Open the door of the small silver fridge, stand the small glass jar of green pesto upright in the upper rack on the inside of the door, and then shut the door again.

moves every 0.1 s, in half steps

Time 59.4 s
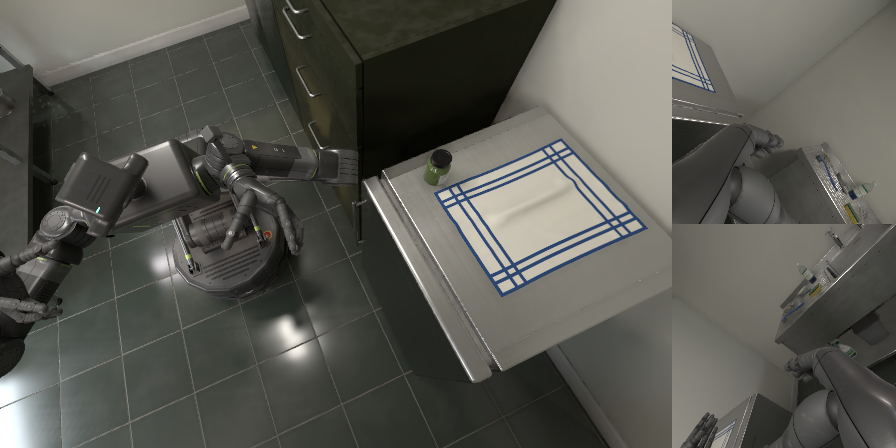C565 R361628288598505520520507402096t515488623i521606624m504606625r487607622l472604602e283682260 L456628300495504400400495505096t515512623i521394624m504394625r487393622l472396602e488675371

R499498503 L499498503
R497494503 L497494503
R498486505e488492507 L498484505e497498491
R496474506497500499500e478482515 L496472506497500499500e493492488
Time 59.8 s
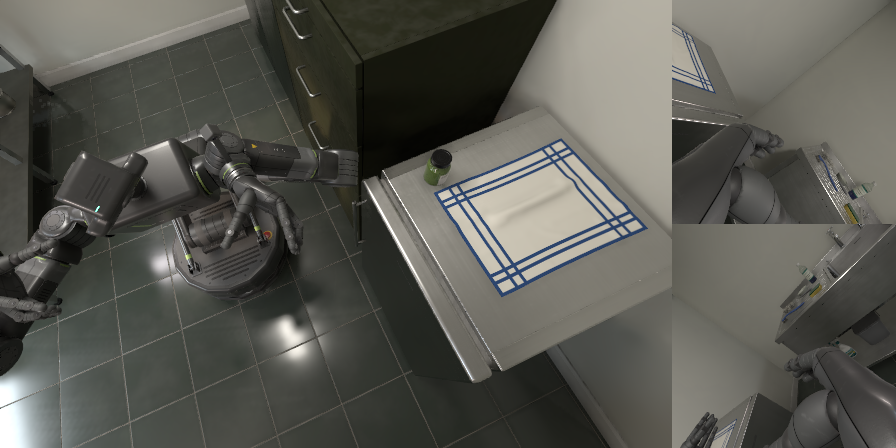C565 R361626288598505520520507402096t515488623i521606624m504606625r487607622l472604602e282681260 L456626300495504400400495505096t515512623i521394624m504394625r487393622l472396602e488674370

R495464508e472474523 L495462508e491484493
R496458508e472470528 L494458507e489476500
R498450505e469462533 L498448505e487466505
R497444503e469458533 L498442505e485460506
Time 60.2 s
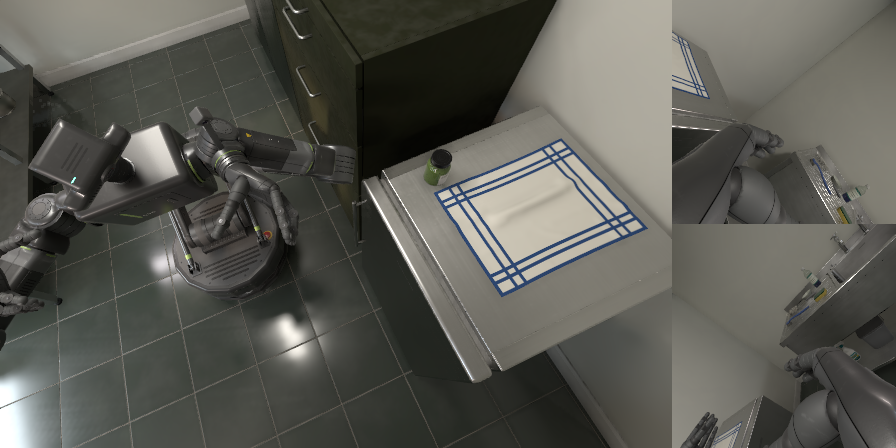C565 R361619290598505520520505402096t515488623i521606624m504606625r487607622l472604602e277674265 L456619301495502400400496505096t515512623i521394624m504394625r487393622l472396602e486669370

R496438501e475452531 L499436503500500500500e485458499
R498440501e479452529 L498440501e485460499
R499444503e481454529 L498444501e484462504
R499446503e481456529 L499446503e486460507
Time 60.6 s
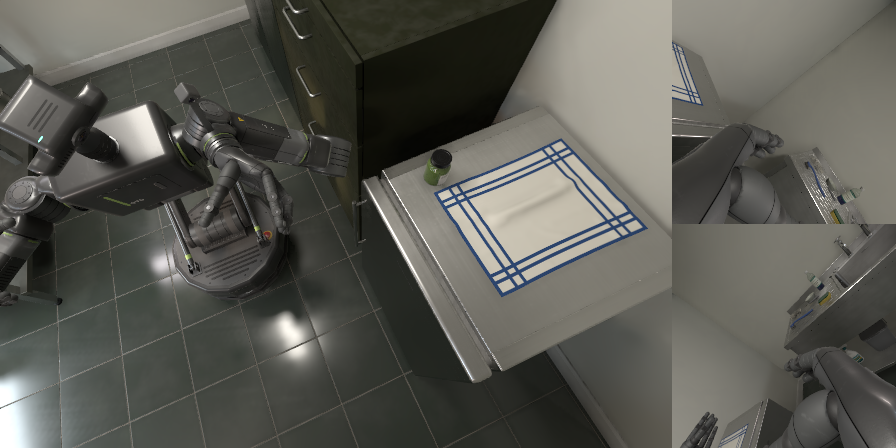C565 R360606290598505520520506402096t515488623i521606624m504606625r487607622l472604602e273664271 L455606302495502400400496505096t515512623i521394624m504394625r487393622l472396602e483661370

R498450501e481460529 L499450503e487462511
R498452501e483460528 L498452501e487464511
R500452500e484458527 L497452499e487462511
R498448501e486454525 L498448501e486460509
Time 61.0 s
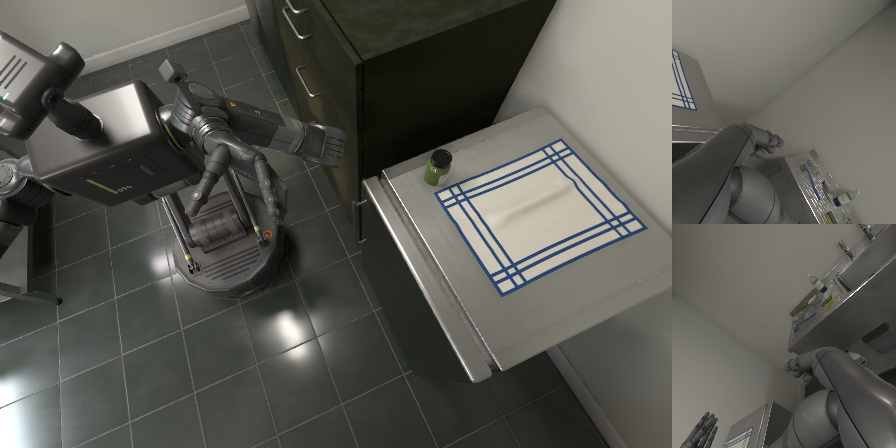C565 R360598290598505520520506402096t515488623i521606624m504606625r487607622l472604602e269656276 L455598302495502400400496505096t515512623i521394624m504394625r487393622l472396602e480653372

R498450501e486458525 L500450500e486464507
R500450500e488456524 L500450500e486464507
R500450500e488454524 L500450500e486462507
R500452500e487456522 L498452501e486462507
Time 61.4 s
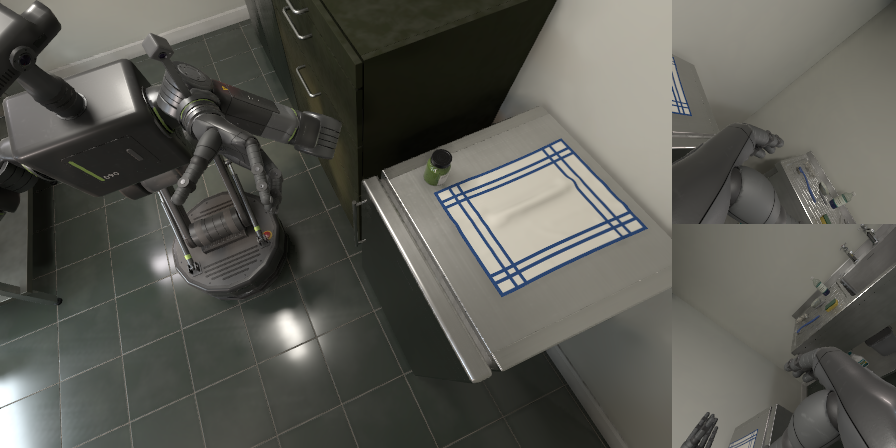C565 R360587290598505520520506402096t515488623i521606624m504606625r487607622l472604602e267647281 L455587301495502400400496505096t515512623i521394624m504394625r487393622l472396602e477646374

R498452501e487456522 L498452501e484464504
R500450500e489454521 L498450501e484462502
R500450500e489452521 L500450500e484462502
R500452500e488452519 L500452500e484462504
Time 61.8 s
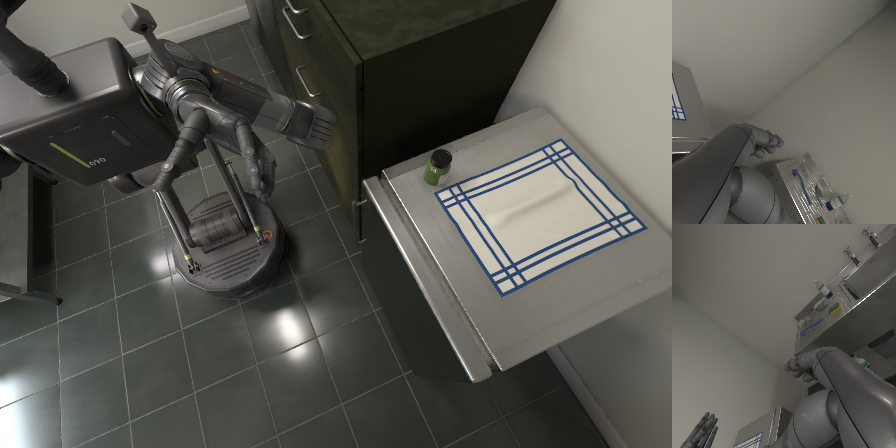C565 R361579290598505520520506402096t515488623i521606624m504606625r487607622l472604602e265638285 L455579301495502400400496505096t515512623i521394624m504394625r487393622l472396602e475638374

R498452501e490454519 L500452500e485464501
R499452498e491452516 L500450500e484464497
R499452498e493452515 L500452500e483464496
R499454498e492452514 L500454500e483466494
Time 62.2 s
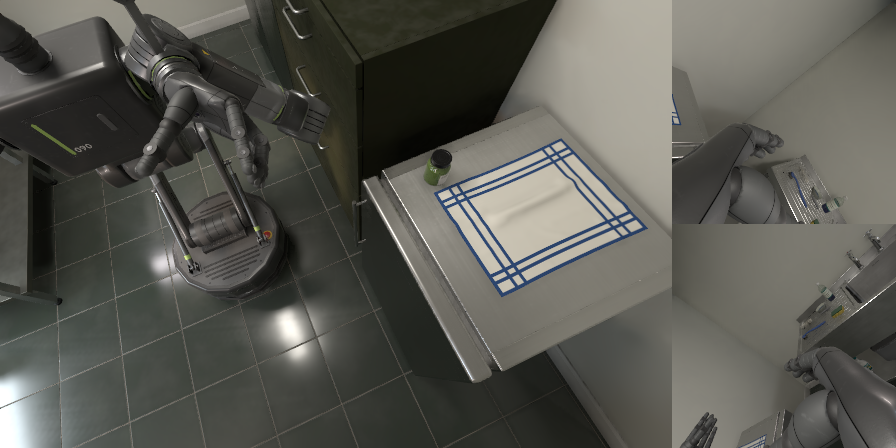C565 R361570289598505520520506402096t515488623i521606624m504606625r487607622l472604602e263629288 L456569301495503400400496505096t515512623i521394624m504394625r487393622l472396602e472632374

R499456503e494456513 L498458501e483468494
R499456503e496456512 L500456500500500500500e482470492
R500454500e495454510 L500456500e481470488
R500456500502500499500e495454510 L500456500e481472488
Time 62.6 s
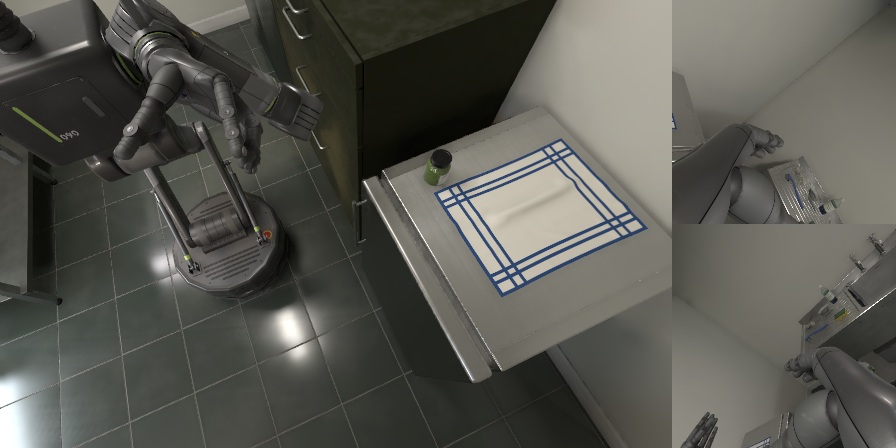C565 R361561289598505520520506402096t515488623i521606624m504606625r487607622l472604602e262620290 L456561300495503400400495505096t515512623i521394624m504394625r487393622l472396602e468626373

R499460498e493458511 L500460500e480476486
R500466500e492462512 L500466500501500502500e478480487
R500474500e490468512 L500474500e476488488
R501482502e493478509 L498482501e477498483
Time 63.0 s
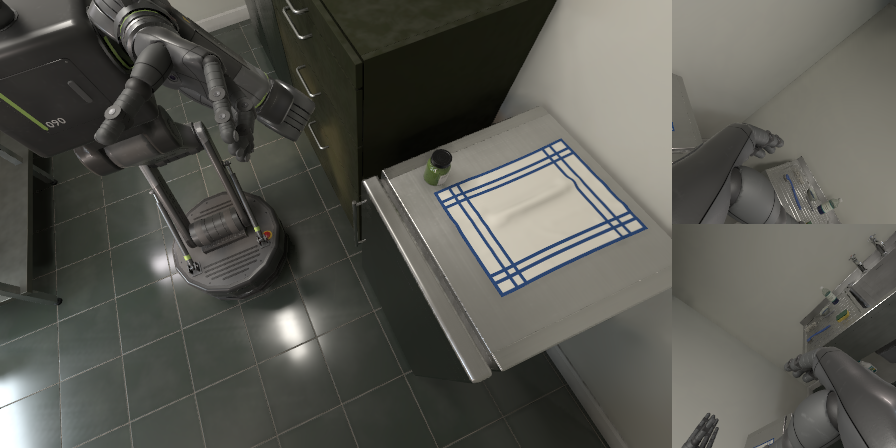C565 R361556288598505520520507402096t515488623i521606624m504606625r487607622l472604602e260613292 L456556300495503400400495505096t515512623i521394624m504394625r487393622l472396602e464622371

R498492501 L498492501e480506482
R498498501 Le488508485
hold
hold
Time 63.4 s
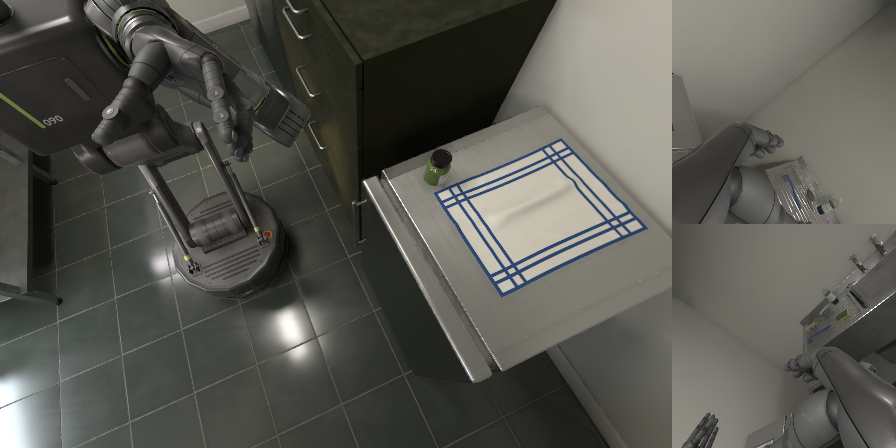C565 R361555288598505520520507402096t515488623i521606624m504606625r487607622l472604602e260612293 L456556300495503400400495505096t515512623i521394624m504394625r487393622l472396602e462623368

hold
L500500504502498499500r500501500
L505520507503494501500t500494501i500506501m500506500r500506500l500504502
L509548512505486502500t500489501i500511501m500512500r500512500l500509504
L516580513508478504500t500488501i500512501m500512500r500512500
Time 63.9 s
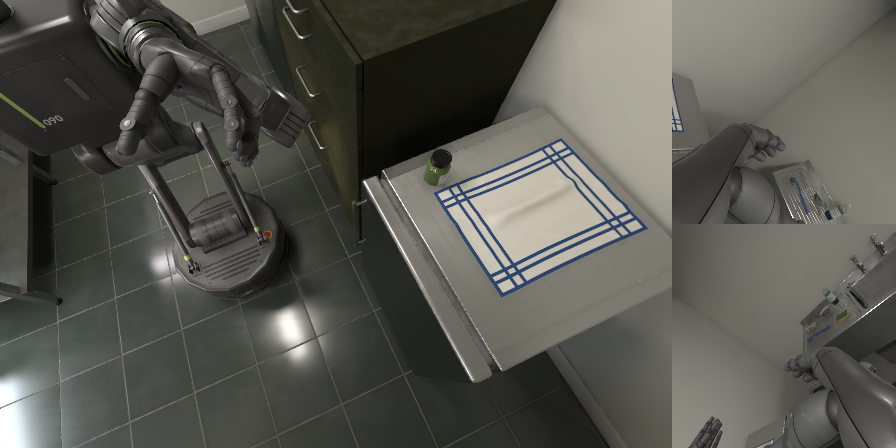C565 R361555288598505520520507402096t515488623i521606624m504606625r487607622l472604602e260612293 L457560301499505400400494501091t515506624i521401625m504400625r488399622l472400604e462626370

L519598516510474505500t500487500i500512500m500512500r500512500e498554539
L520610520511472507500t500488500i500511500m500512500r500512500l501506503e496556546
L522612524511470507500t500488500i500511500m500512500r500512500l501510503e495554549
L521614527511470507500t500488500i500511500m500512500r500512500l501512502e488554547
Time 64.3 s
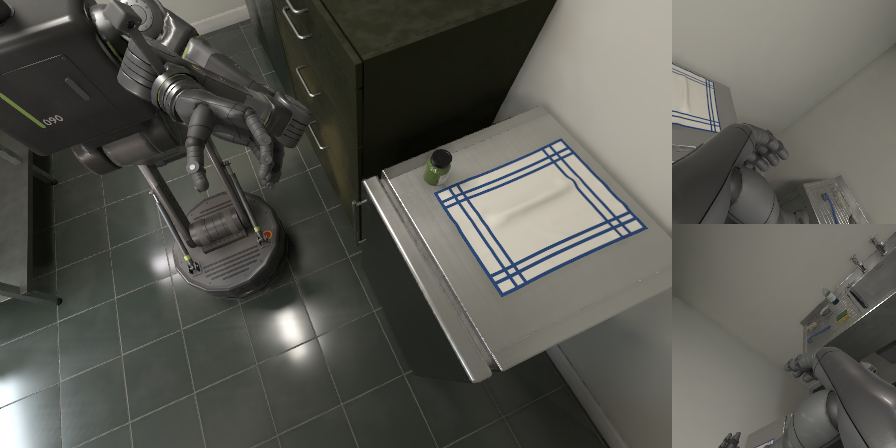C565 R361555288598505520520507402096t515488623i521606624m504606625r487607622l472604602e260612293 L462580304516512402402491482060t515491624i521416626m504415625r488415622l473409608e461636378

L521614527511470507500t500495500i500501500m500501500r500505500l500509501e486552548
L519612529512470508500t501484498i500507499m500503499r500504500l500507500e486548548
L520610531512470508500t500499500i500504500m500504500r500502500l500503500e485544546
L521610533511470507500t500496500i500504500m500503500l500503500
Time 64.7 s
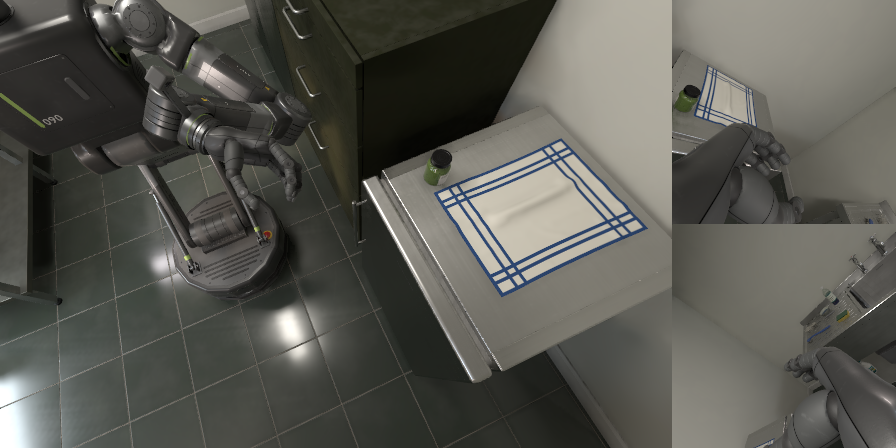C565 R361555288598505520520507402096t515488623i521606624m504606625r487607622l472604602e260612293 L467605310537521409409488460041t516479624i521424625m504422625r488423622l473420609e458646388

L520612535513470506500t501486497i500510499m500507499e460562541
L520610537513470506500t500502500i501500500m500501500r500501500e434580535
L519610540512470508500i500498500l500501500e414590532
L520610542511470507500e402588534
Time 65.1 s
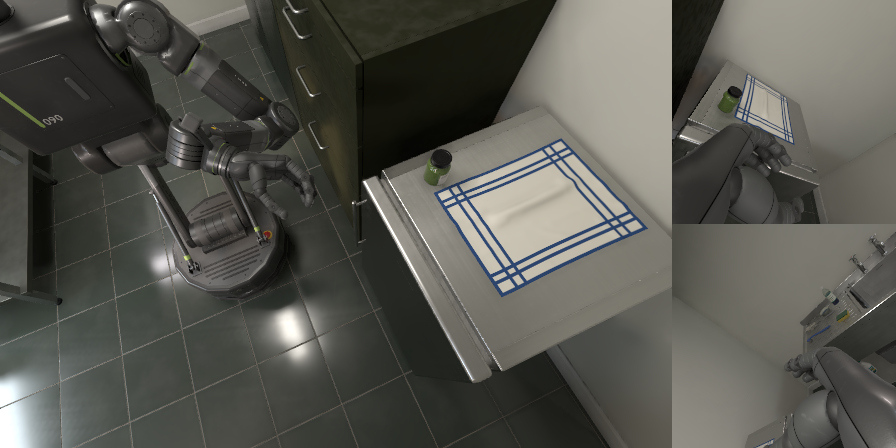C565 R361555288598505520520507402096t515488623i521606624m504606625r487607622l472604602e260612293 L472627318552530420419488443040t515480624i521425625m504424625r488424622l473421609e448660395

L519606544511472507500e396578535
L517606547511472507500e389570535
L518606549511470507500e388558533
L519606551511470507500e413540535
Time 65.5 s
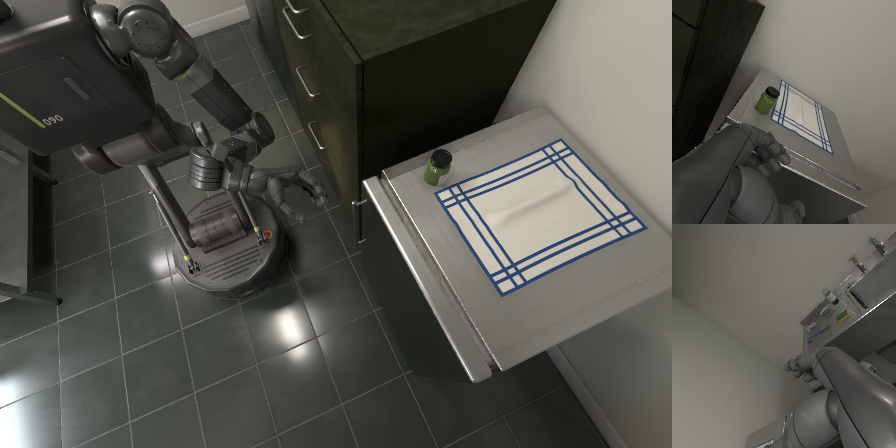C565 R361555288598505520520507402096t515488623i521606624m504606625r487607622l472604602e260612293 L476648327564538433432490428043t515482624i521424625m504424625r488424622l473422609e427674402

L520606552511470507500e437524538
L518604555511472507500e450518538
L518604555511472507500e457514533
L519602557511472507500e465510532
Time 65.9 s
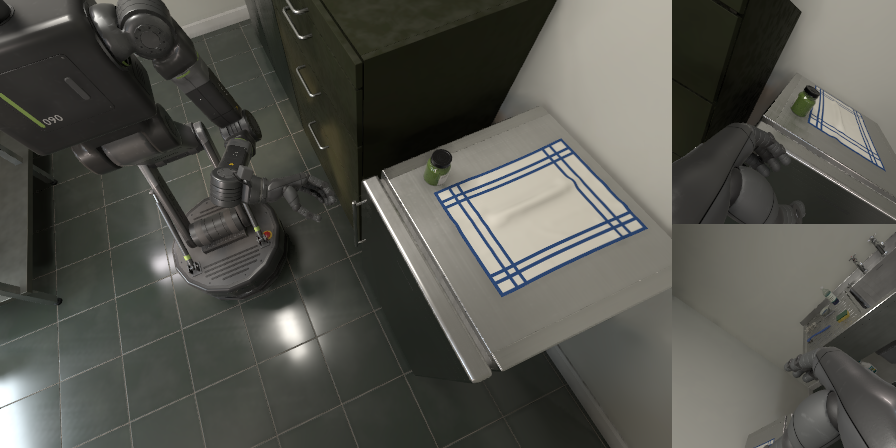C565 R361555288598505520520506402096t515488623i521606624m504606625r487607622l472604602e260612293 L479666337573544447444492417043t515482624i521424625m504424625r488424622l473422609e416678409

L517602558510472505500e474506529
L518600560508474505500
R503498501501500502500 L516600560509474507500
L516596560509474507500
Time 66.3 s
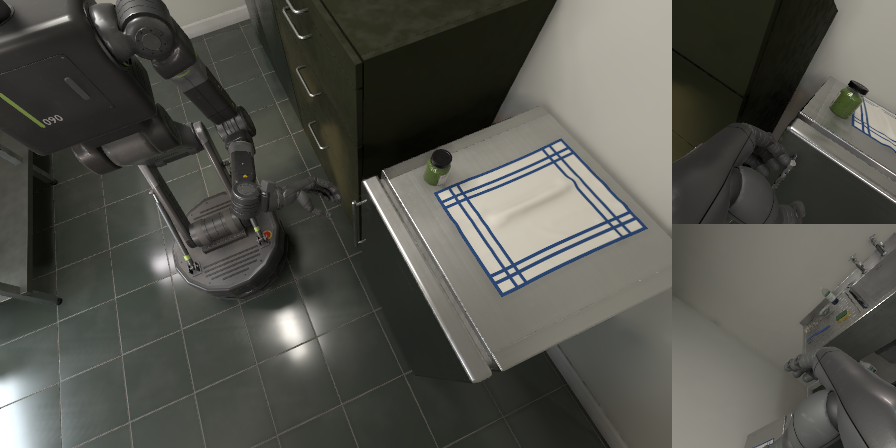C565 R361555288598505520520507402096t515488623i521606624m504606625r487607622l472604602e260612293 L483688350579550466462497408043t515482624i521424625m504424625r488424622l473422609e411679414

L515588556509476507500e488502509
R500500500 L513572546508480505500
L510550533506486504500
L506526517
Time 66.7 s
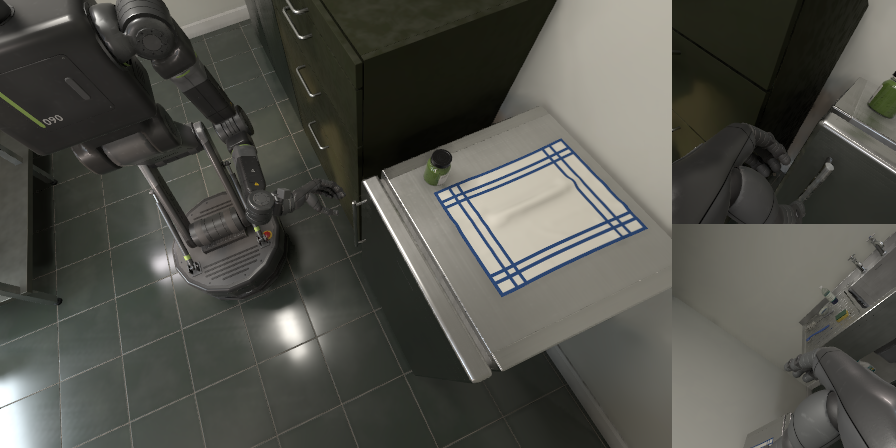C565 R361555288598506520520507402096t515488623i521606624m504606625r487607622l472604602e260612293 L485701359581554478473500404043t515482624i521424625m504424625r488424622l473422609e409679415

L503510507
hold
hold
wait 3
L501496497
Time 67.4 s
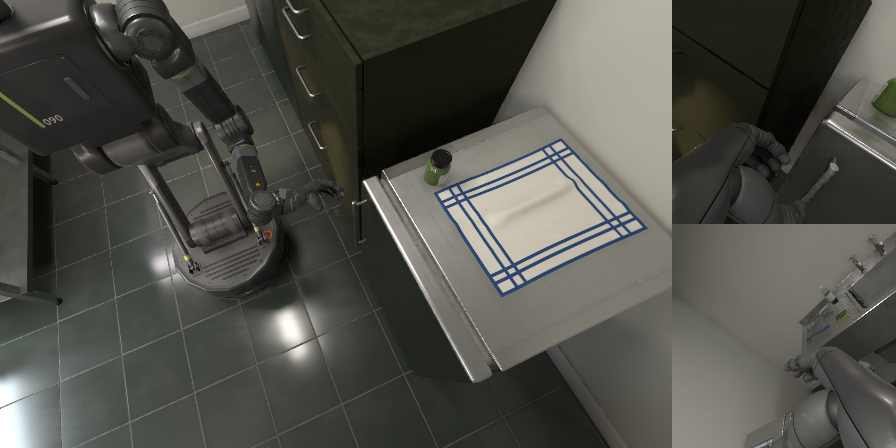C565 R361555288598505520520507402096t515488623i521606624m504606625r487607622l472604602e260612293 L485702359581554478474500404043t515482624i521424625m504424625r488424622l473422609e409679416

hold
hold
hold
L513508495t500498500i500502500m500503500r500503500l500503500
L526516490t500495500i500505500m500505500r500505500l500505500
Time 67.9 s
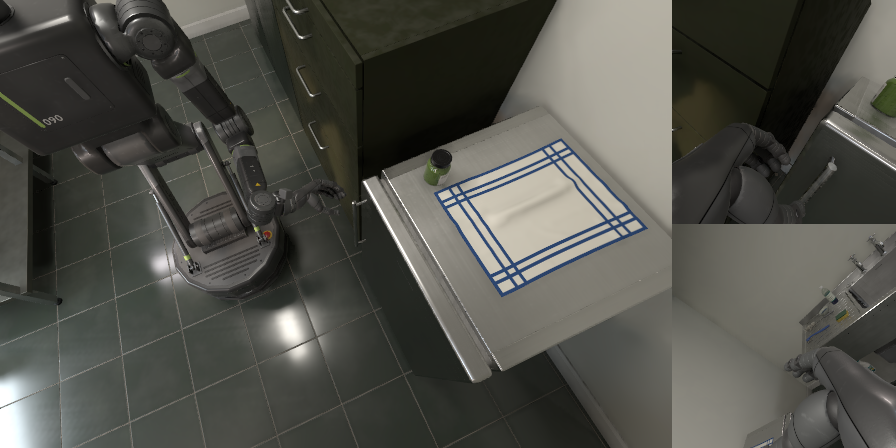C565 R361555288598505520520507402096t515488623i521606624m504606625r487607622l472604602e260612293 L486702359581554478474500404043t515482624i521424625m504424625r488424622l473422609e409679415

L539526485r500505500l500505500
L545530483t500496500i500505500m500505500r500505500l500505500
L548530484t500497500i500505500m500505500r500505500l500505500
L546528487t500497500i500505500m500505500r500505500l500505500
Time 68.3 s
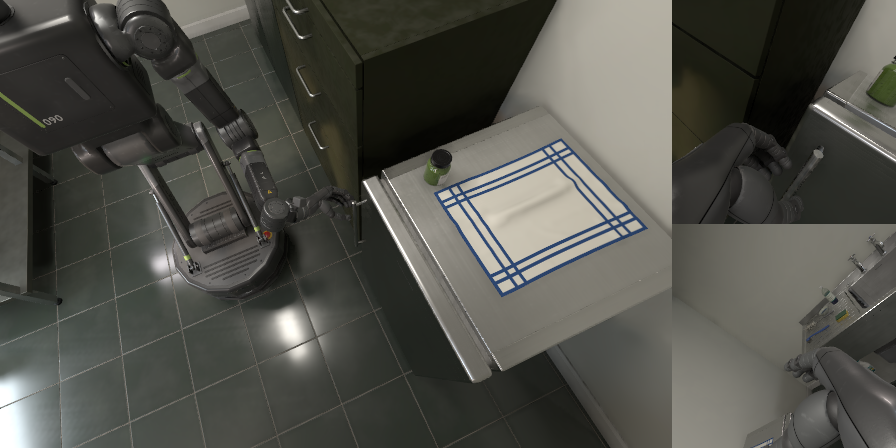C565 R361555288598506520520507402096t515488623i521606624m504606625r487607622l472604602e260612293 L494708356581554478474500404031t516477624i521431625m504431625r488431622l472429609e414678410

L539524490t499497500i500505500m500505500r500505500l500505500
L529518491t499496500i500505500m500505500r500505500l500505500
L516510496t500496500i500505500m500505500r500505500l500505500
Lt500496500i500505500m500505500r500505500l500505500
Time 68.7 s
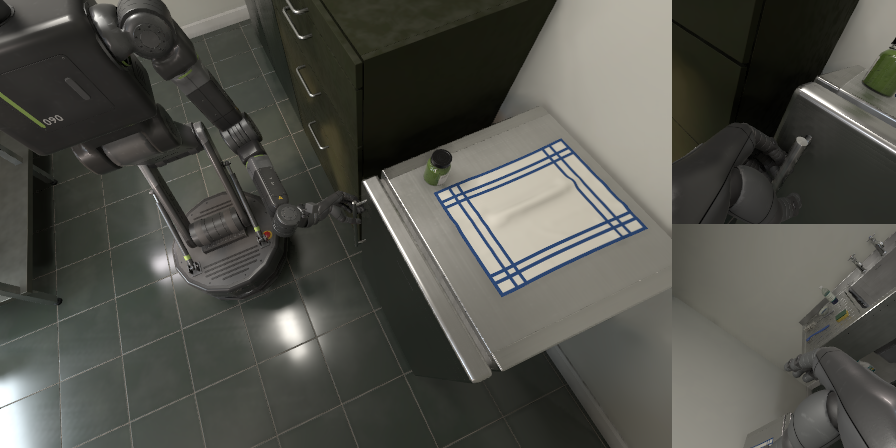C565 R361555288598506520520507402096t515488623i521606624m504606625r487607622l472604602e260612293 L500712354581554478474500404020t515473624i521437625m504437625r488437622l472435609e417677406

Lt500496500i500505500m500505500r500505500l500505500
Lt500496500i500505500m500505500r500505500l500505500
Lt500496500i500505500m500505500r500505500l500505500
L497498499t500496500i500505500m500505500r500506500l500505500
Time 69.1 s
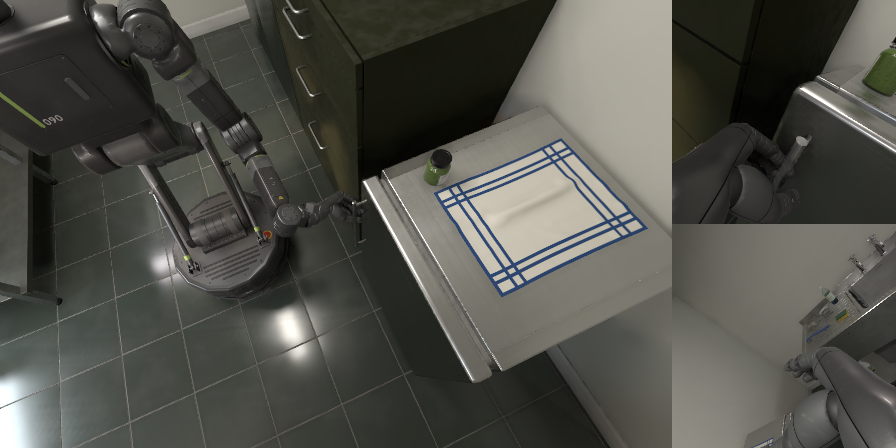C565 R361555288598505520520507402096t515488623i521606624m504606625r487607622l472604602e260612293 L500712354581554478474500404010t515468624i521443626m504443625r488442622l472442609e417677406

L483498489501500502500t500496500i500505500m500505500r500500499l500505500
L466498478t500495500i500505500m500505500
L445500461500498504500t500495500m500503500e479502473
L425500447500496506500t500495500i500503499m500504498l501501500
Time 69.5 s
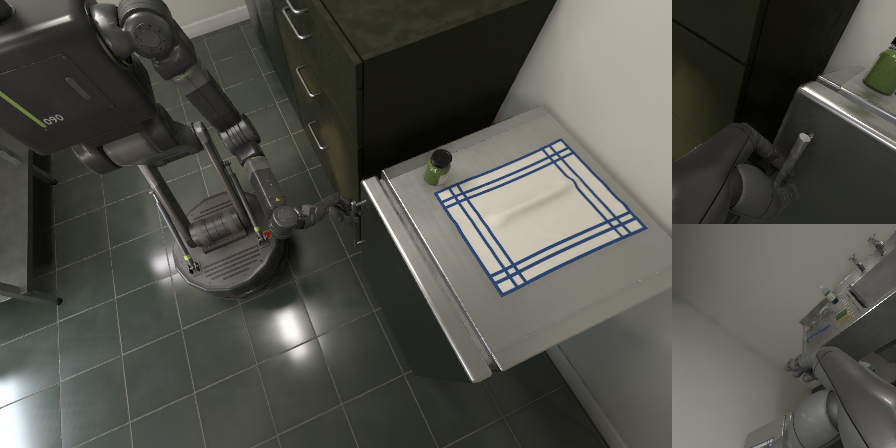C565 R362555289598506520520507402096t515488623i521606624m504606625r487607622l472604602e260612293 L497711352581555479475501403007t515463624i522440628m504440629r487439622l472446609e415678405

L403500429501496508500t500495500r500503499
L390500417501498508500i499511497m500511495r501502499l500501500
L405498416500496506500t501492497i499512497m500510496r501501500l500504500
R502498499 L421498425501494508500t502480490i498515494m500509496r501503499l500504500
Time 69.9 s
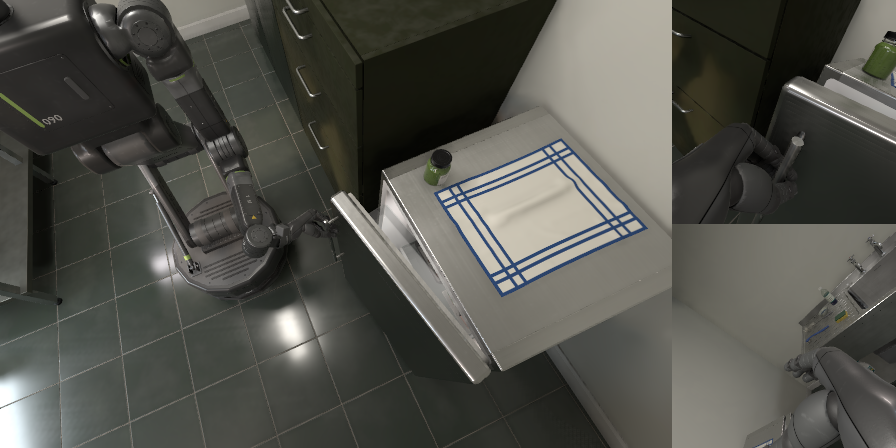C565 R360555288598505520519507402096t515488623i521606624m504606625r487607622l472604602e259612293 L479711338579559481476500403000t515459624i521448626m504449625r488441622l472448609e407678394

L431498430501494508500t504471484i498520491m501510495r500504499
R508498505 L440498435500496506500i498519491e488484438
L451498448500496504500t506471484i499520490r500504499e506484453
L465498462t506470483i499522489m500509495r501505498e513486467
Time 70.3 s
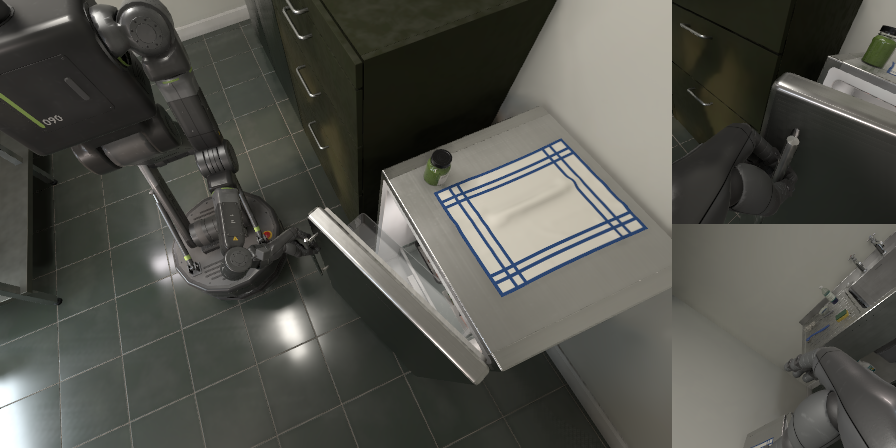C565 R361555288598506520520507402096t515488623i521606624m504606625r487607622l472604602e260612293 L467712326577562484480500402000t514455622i521450626m505451625r487441622l472451609e404675382

L480498482e510492481
L491498493501500502500
hold
hold
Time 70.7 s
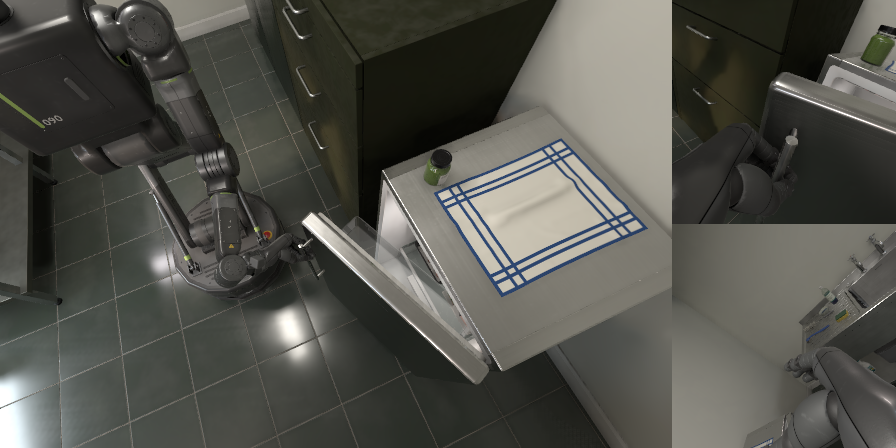C565 R361555288598505520520507402096t515488623i521606624m504606625r487607622l472604602e260612293 L465712323576563485481501402000t514455622i521450625m504451625r488442621l472451609e406673379

L500498504
L500496504t503484493i499511496m501504498r500502499
L500494504t501500500i500501500m500501500r500501500
L500490504t500501500i500499500m500499500r500499500l500499500
L499486503t500501500i500499500m500498500r500498500l500498500
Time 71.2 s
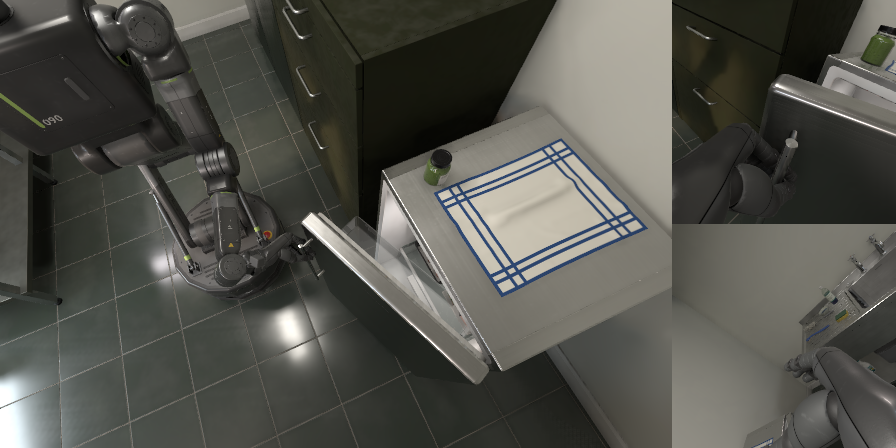C565 R361555288598505520520507402096t515488623i521606624m504606625r487607622l472604602e260612293 L465711323576563485480501402000t514458623i521449626m504450625r488441621l473451609e405674379

L499484503t500501499i500495500m500497499r500497500l500497500
L497484503t500501499i500496500m500497500r500496500l500496500
L489478504500502500500t501509500i500487499m500489500r500492500l500490500
L475466507501504502500t501517501i500480498m500485501r500490500l499483500
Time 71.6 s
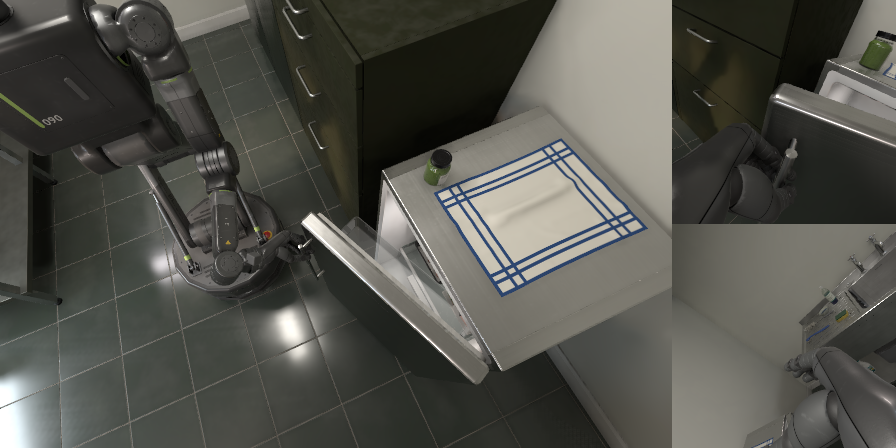C565 R361555288598505520520507402096t515488623i521606624m504606625r487607622l472604602e260612293 L463707324576563484480500402006t514464623i520443626m504443625r488435621l472443609e405674380

L463448514505508502500t501521501i500482499m500484501r500489500l500486500
L456430520508514504500t501511501i501490500
L464414530511520507500t501502501m500495500r500497500l501493500e477516541
L475402541516526509500r500501500e470516545
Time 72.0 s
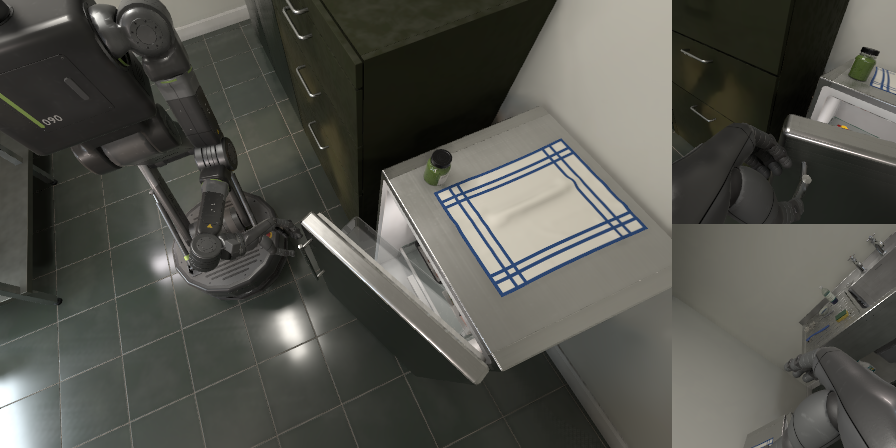C565 R361555288598505520520507402096t515488623i521606624m504606625r487607622l472604602e260612293 L455694327572567480470505405034t515478624i521429625m504430625r488426621l473429609e402676387

L497402550519530510500t500498500r500503500e481514547
L520410554521534509500l500499500
L550430554521534509500
L580452554521532509500
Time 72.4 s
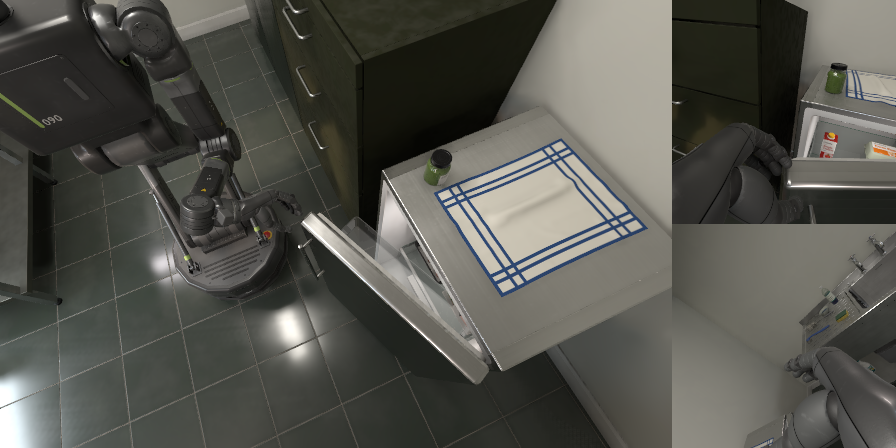C565 R360555288598505520520507402096t515488623i521606624m504606625r487607622l472604602e260612293 L459678337562575475449514415032t515477624i521429625m504429625r488429621l473427609e403679396

L602472552519530510500
L614486549516528509500e576492561
R503498501 L615498545516528509500e559490555
L615510540518528508500e543490548
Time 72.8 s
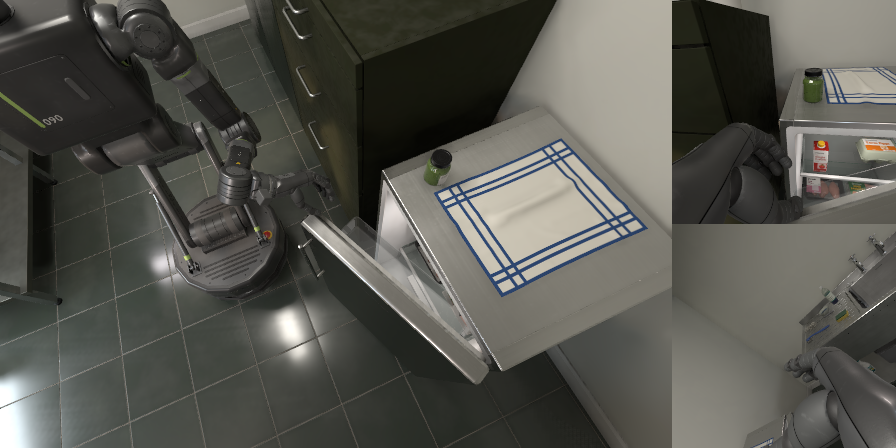C565 R361555288598505520520507402096t515488623i521606624m504606625r487607622l472604602e260612293 L478676345553580473435518426032t515477624i521429625m504429625r488429621l473427609e416678407

L602534528518528508500
L579568507516528509500
L545586483514526508500
L512584464511522507500
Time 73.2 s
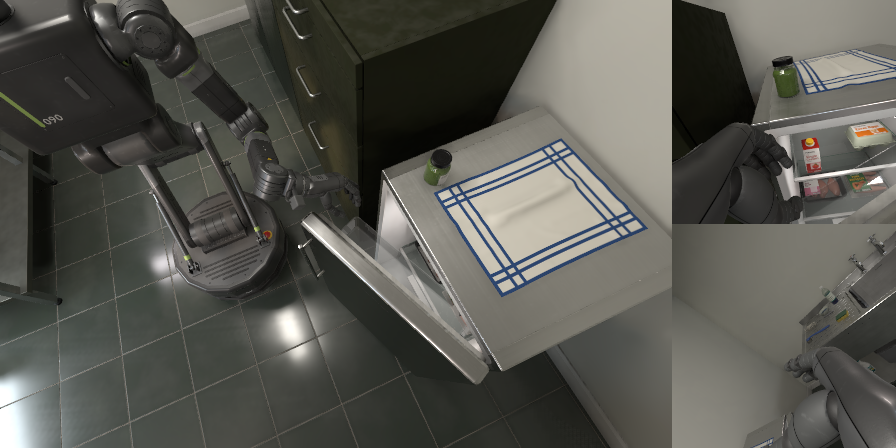C565 R361555288598506520520507402096t515488623i521606624m504606625r487607622l472604602e260611293 L493689346542587473420522444032t515477624i521429625m504429625r488429621l473427609e421676414

L481560454508516504500
L459532447e488506474
L444510442500506500500
L432502431500506500500e482506458
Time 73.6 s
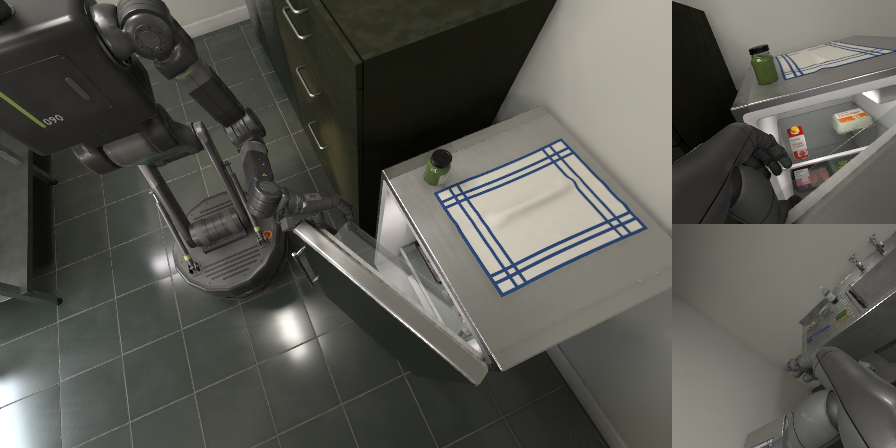C565 R361555288598506520520507402096t515488623i521606624m504606625r487607622l472604602e260612293 L486695336539588473416522450032t515476624i521429625m504429625r488429621l473427609e419677410

L427500425500508500500e485502454
L428500420500508500500e489498448
L431500417500510500500e494496445
L436498415500510500500t500502500e490494438
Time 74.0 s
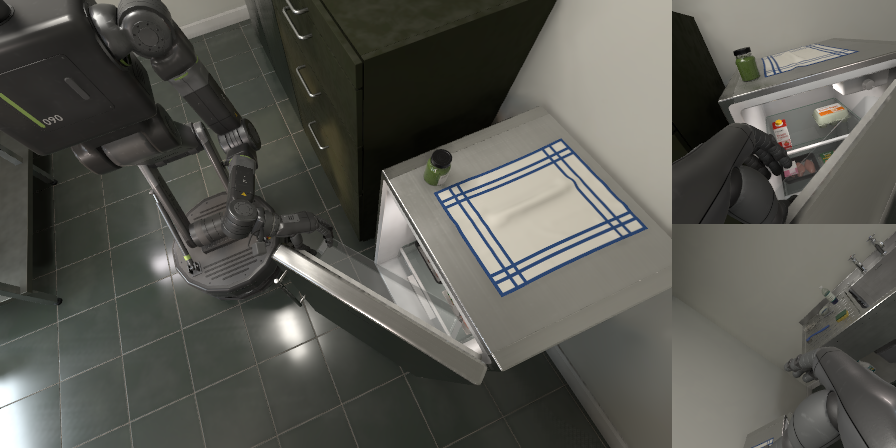C565 R361555288598505520520507402096t515488623i521606624m504606625r487607622l472604602e260611293 L472695321538588471414522455031t515476624i521429625m504429625r488429621l473427609e417677401

L441498411500510500500e483492432
L445498410500508500500e477490427
L448500406500508500500e478486425
L452500405500510500500
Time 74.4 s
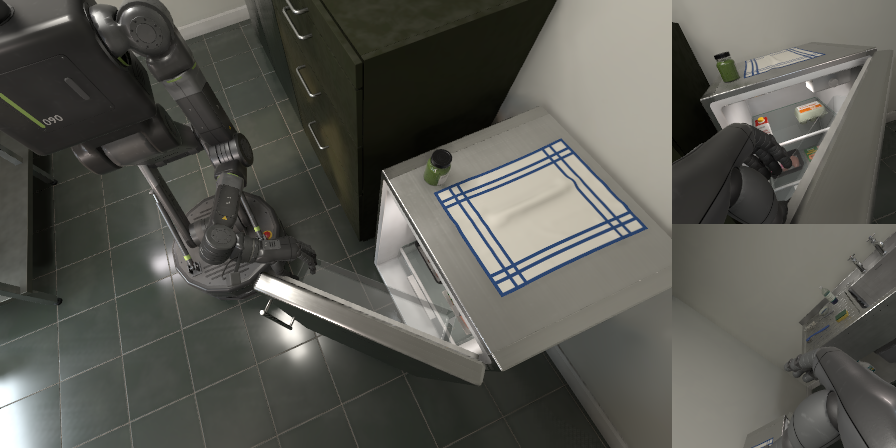C565 R361555288598505520520507402096t515488623i521606624m504606625r487607622l472604602e260612293 L462695303536588469411522460032t515477624i521429625m504429625r488429621l473427609e413675387

L457498403500510500500
L463498401500510500500t501501501
L467498399500510500500
L472498402498510501500e500454419
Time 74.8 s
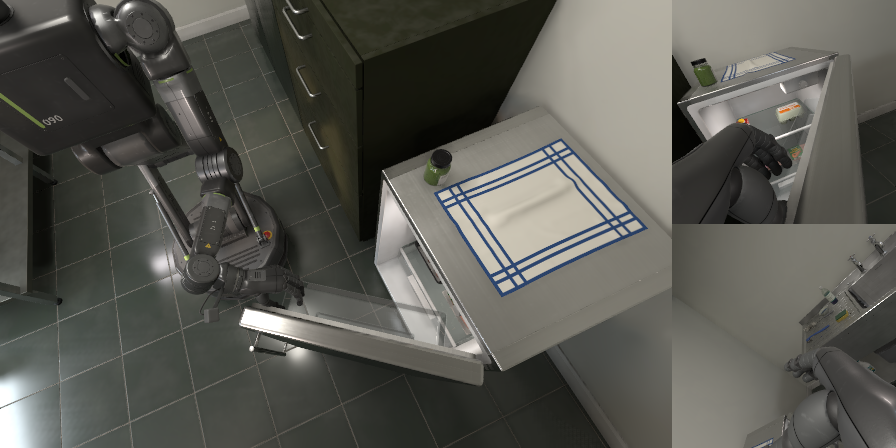C565 R361555288598505520520507402096t515488623i521606624m504606625r487607622l472604602e260611293 L454695284534588467409523466033t514477625i521429625m504429625r488429621l473427609e410670372

L478498412498508501500e516452428
L488496432498506501500e523456442
L495498457e518470461
hold
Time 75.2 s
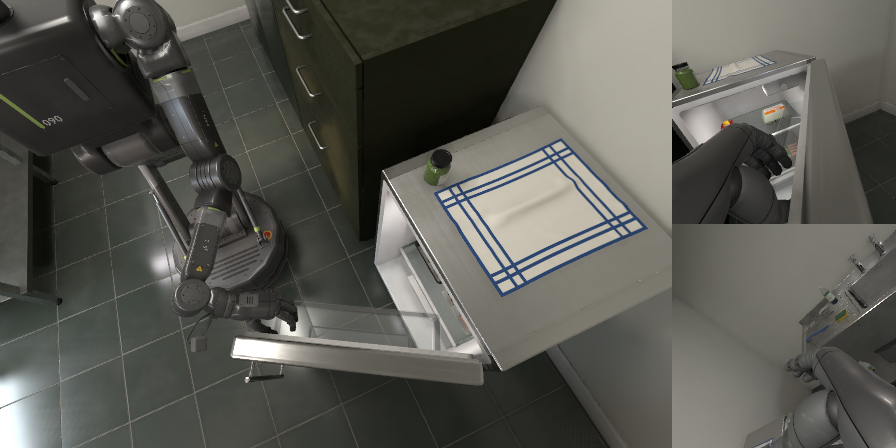C565 R361555288598505520520507402096t515488623i521606624m504606625r487607622l472604602e260612293 L452695271533588465408522469033t515477625i521429625m504429625r488429621l473427609e412661360

Lt500500499
hold
hold
L501498502
hold
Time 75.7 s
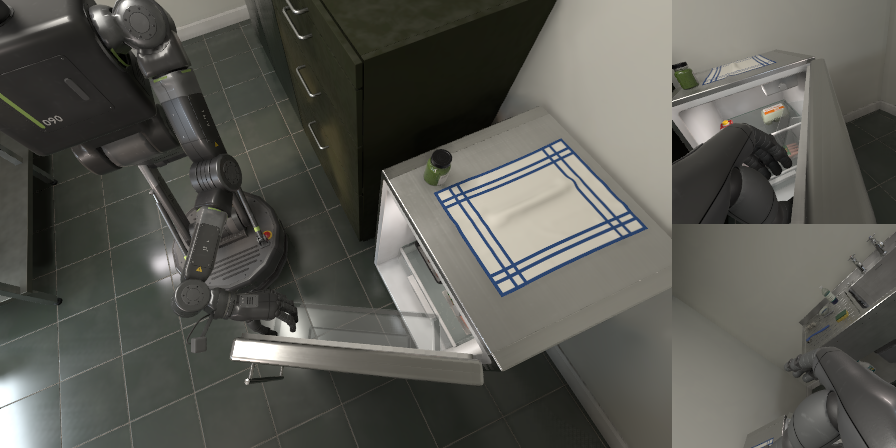C565 R361555288598505520520507402096t515488623i521606624m504606625r487607622l472604602e260611293 L452695272533588465408522469033t515477624i521429625m504429625r488429621l473427609e413661360

L501498502
L500498504
hold
L501498504
